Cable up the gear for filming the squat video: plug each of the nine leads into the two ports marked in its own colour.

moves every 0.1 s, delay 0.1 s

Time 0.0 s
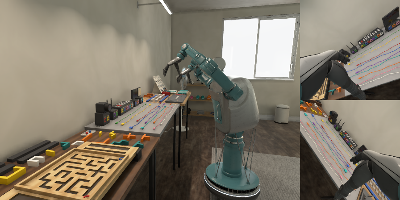C510 R587543726500600500400500501096t515488623i521606624m504606625e637529785 L547521632500600500600500499096t515512623i521394624m504394625e600505572

hold
Rm500498500
Ri498500500m500481499
Ri496500500m500456485
Ri495500500m501445462
Rm502460457
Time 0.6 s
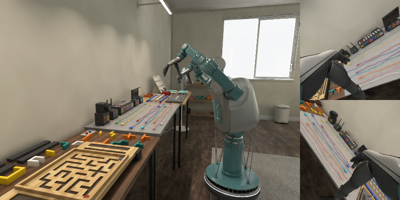C510 R587543726500600500400500501080t515488623i517606624m504561609e637529785 L547521632500600500600500499096t515512623i521394624m504394625e600505572

Ri498500500m502483469
Rm501496487
Rm500499493
hold
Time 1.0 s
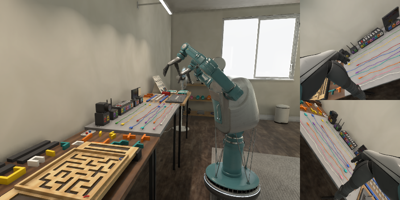C510 R587543726500600500400500501072t515488623i516605624m506544577e637529785 L547520632500600500600500499096t515512623i521394624m504394625e600505572

R500498500m500500497 L501498500
R501494500e497498499 L501493500e497500502
R502488500e496494499 L502488500e495499503
R501483500500500501500e497489499 L502483500500500501500e496494504
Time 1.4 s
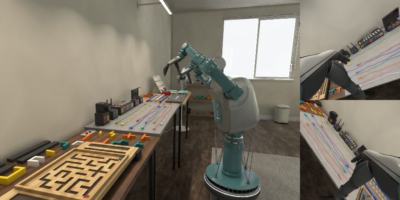C510 R587540726500600500400500500072t515488623i516605624m506544575e636528785 L547518632500600500600500499096t515512623i521394624m504394625e599504573

R501479500e498484498 L501478500e499489505
R501475500e498481497 L501474500e501485507
R501473500e497480496 L500473500e502484509
R500477500e499482497 L500478500e502485507
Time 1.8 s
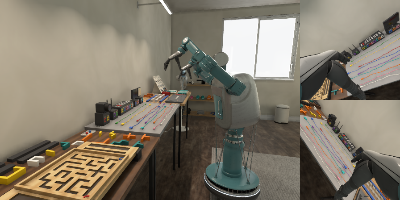C510 R588530726499600500400499501072t515488623i516605624m506544575e635520784 L548507632499600500600501499096t515512623i521394624m504394625e600498576

R500480500e500483498 L500481500e502485505
R500480500e501482498 L500480500e503484505
R500481500e502482498 L500480500e503484505
R500480500e501482498 L500480500e503484505
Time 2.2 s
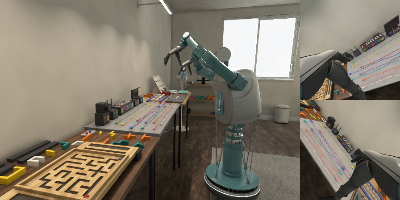C510 R588520726499600500400499500072t515488623i516605624m506544574e635513783 L548497632499600500600501499096t515512623i521394624m504394625e601492578

R500479500e501481498 L499479500e504483505
R500479500e501482498 L500479500e504482505
R500481500e501483498 L500481500e503484504
R499481500e501482498 L499481500e503483504
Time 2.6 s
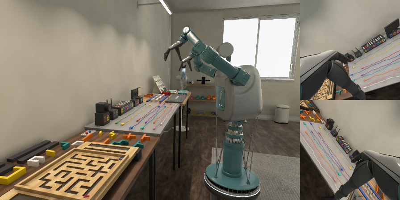C510 R588512726499600500400499501072t515488623i516605624m506544574e635505782 L548489632499600500600501499096t515512623i521394624m504394625e602484581

R499478500e501480498 L499478500e504481506
R500479500e501481498 L500480500e503483505
R500479500e500482498 L500480500e503483505
R499480500e500482498 L499481500e503483505
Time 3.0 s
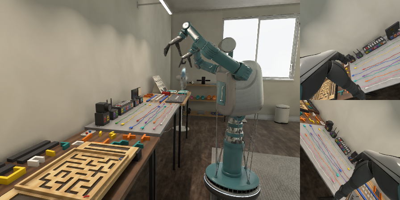C510 R588503726499600500400499500072t515488623i516605624m506544574e636497781 L548480632499600500600501499096t515512623i521394624m504394625e604477583

R499481500e500482498 L499480500e503483506
R500482500e500483498 L499481500e502484506
R500481500e499483497 L499481500e502484506
R499481500e497485497 L499482500e501485507
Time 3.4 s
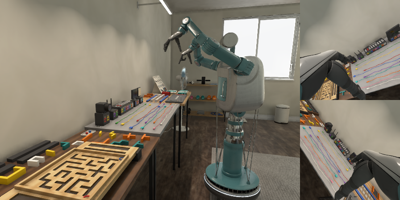C510 R588495726499600500400499501072t515488623i516605624m506544574e636490780 L547472632499600500600501499096t515512623i521394624m504394625e605470585

R499484500500500499500e498486497 L499485500e500487506
R499488500e499489498 L499489500500500499500e499491504
R499494500e498496498 L499494500e498497504
Re497501499 L499499500e498501503
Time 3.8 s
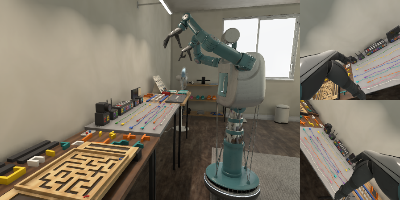C510 R587490726500600500400500501072t515488623i516605624m506544574e635485779 L547467632500600500600500499096t515512623i521394624m504394625e605466587

hold
hold
hold
hold
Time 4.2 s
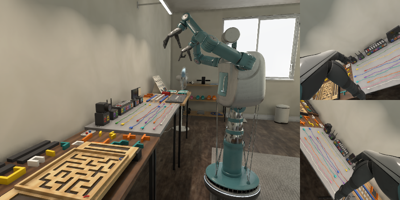C510 R587490726500600500400500501072t515488623i516605624m506544574e634486779 L547467632500600500600500499096t515512623i521394624m504394625e604467588

B502501502
B508506507
B516513515
B525519523
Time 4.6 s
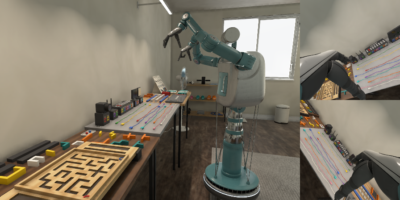C510 R583490722500600500400500498072t515488623i516605624m506544574e628486775 L545467627500600500600500501096t515512623i521394624m504394625e602467583

B532525530
B538530536
R499500499 B543535541
B547538545
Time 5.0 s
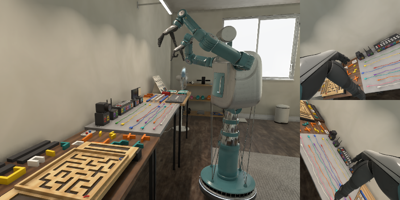C510 R556490692500600500401500486072t515488623i516605624m506544574e599486755 L530467593500600500599500514096t515512623i521394624m504394625e594467561

B549540548
B550541549
B550541548
B548539547
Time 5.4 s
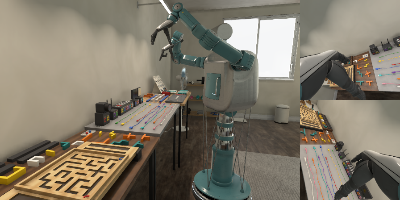C510 R532490657500600500404500473072t515488623i516605624m506544574e563486721 L520467556500600500596500527096t515512623i521394624m504394625e588467529

B545537544
B541533540
B536528534
B530523528
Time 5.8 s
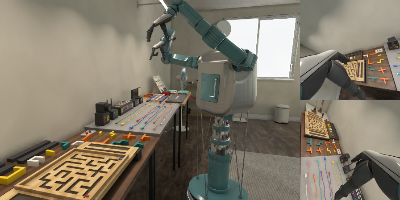C510 R515490622500600501408501461072t515488623i516605624m506544574e537486690 L515468520500600501592500539096t515512623i521394624m504394625e586467503

B522517521
B514511513
B506505506
hold
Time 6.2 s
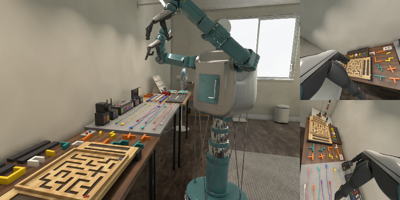C510 R509490609500600501410501457072t515488623i516605624m506544574e529486678 L515468506500600501590500543096t515512623i521394624m504394625e586467493

hold
hold
hold
hold
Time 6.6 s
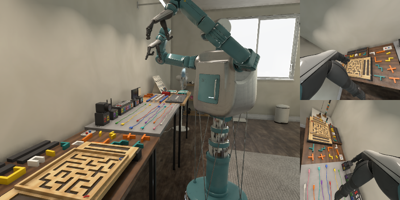C510 R510490610500600500410500457072t515488623i516605624m506544574e529486678 L515467508500600500590500543096t515512623i521394624m504394625e586467493

hold
hold
hold
R497502497499501500500
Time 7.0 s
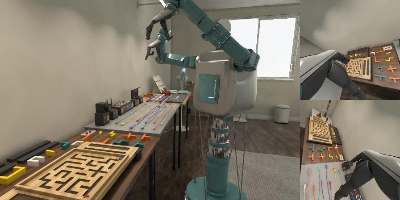C510 R510490610500600500410500457072t515488623i516605624m506544574e529486678 L515467507500600500590500543096t515512623i521394624m504394625e586467493

R493505494497502500500
R488509490495504499500
R482514486493506498500e495514494
R478518483491508498500e493520492
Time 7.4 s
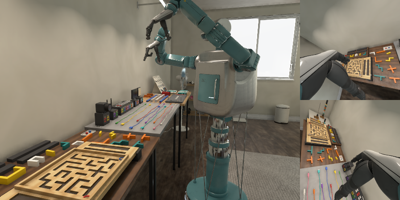C510 R505493605502600494408499462072t515488623i516605624m506544574e528489677 L515467507500600500590500543096t515512623i521394624m504394625e586467493

R474523480489510499500e494523493
R471528478488511499500e495524493
R468534478488512499500e496528493
R467539479487513498500e498532493
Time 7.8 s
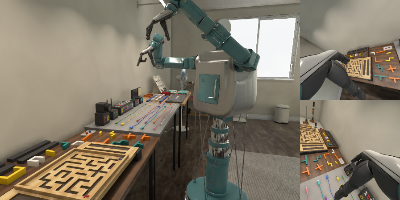C510 R491507594502597475402496480072t515488623i516606624m506544574e525500673 L515467507500600500590500543096t515512623i521394624m504394625e586467493

R468544480486513499500e501536495
R469549483486514499500e504538496
R471553486487514499500e506540496
R475556490488514500500e510540498
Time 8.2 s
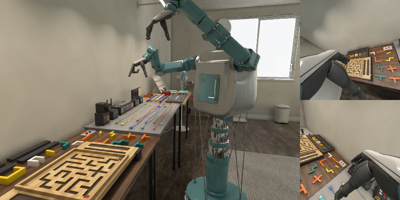C510 R479525588498591458400497498072t515488623i516606624m506544574e526515671 L515467507500600500590500543096t515512623i521394624m504394625e586467493

R480558493489513500500e514541500
R485558497490512500500e517538501
R491557500491511500500e519535502
R496554503492510501500e520532504
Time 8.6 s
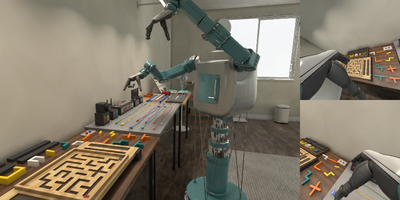C510 R472552586489583445402499518072t515488623i516606624m506544574e533531671 L515467507500600500590500543096t515512623i521394624m504394625e586466493

R500551505494508501500e521529504
R503546506495507501500
R505539506496506500500
R506533506497504500500
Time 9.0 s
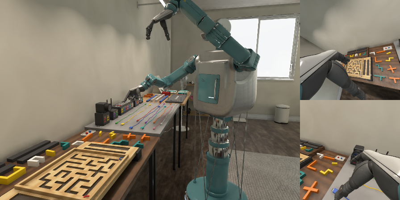C510 R473571588483579441404500527072t515488623i516606624m506544574e541542672 L515467507500600500590500543096t515512623i521394624m504394625e586466493

R505526505498503500500
R504518503498502500500
R503509502
R501503501
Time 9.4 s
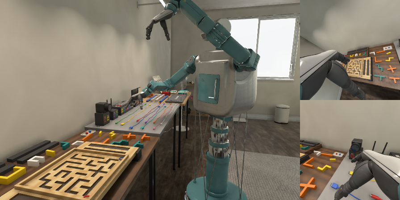C510 R475577589481578440404500530072t515488623i516606624m506544574e545545674 L515467507500600500590500543096t515512623i521394624m504394625e586467493

hold
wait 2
R500504500t500506501i500495501
R500508500t500511501i500489501
R500516500t500512501i500488501
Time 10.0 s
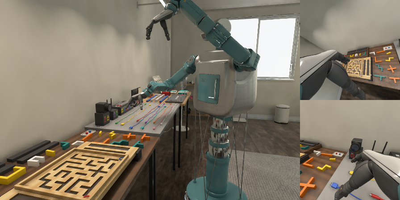C510 R475579589481578440404500530066t515491624i516602625m506544574e546546673 L515467507500600500590500543096t515512623i521394624m504394625e586466493

R500522500t500511499i499487495
R501529500t500510493i500487487
R501532500t500512485i501487483
R500531500t500511484i501490488
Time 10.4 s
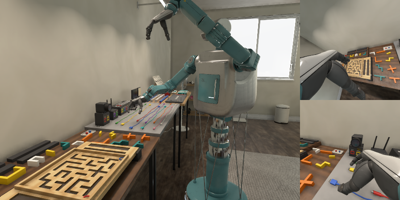C510 R475589589482578440404500530041t515507621i515582616m506544574e549550671 L515467507500600500590500543096t515512623i521394624m504394625e586467493

R500526500t501509489i501490495
R500518500t501511495i500497499
R500511500t501508498i501496500
R500506500t500505498i501492497m500500499
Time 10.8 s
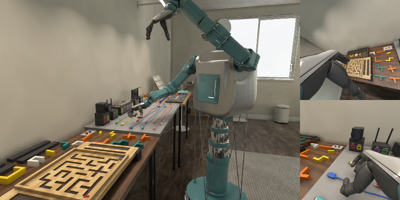C510 R475599589481578440404500530021t517522607i517572608m506544574e551553669 L515467507500600500590500543096t515512623i521394624m504394625e586466493

Rt500497500i500498500m500499500
Rt500500501m500499500
Rt500501500m500500501
Rt500504498i501495498m500501499
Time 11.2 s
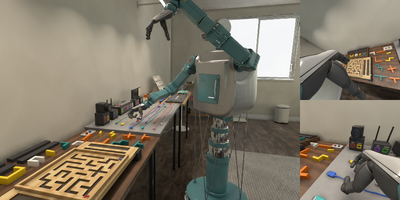C510 R475599589481578440404500530019t517522607i517570608m506543574e551553669 L515467507500600500590500543096t515512623i521394624m504394625e586466493

Rt500501500i500499500m500501500
Ri500501500
hold
hold
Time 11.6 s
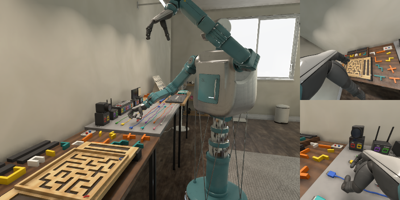C510 R475599589481578440404500530018t517524607i517570607m506544574e551553669 L515467507500600500590500543096t515512623i521394624m504394625e586466493

R499502497
R498504493
R497507487
R495510482
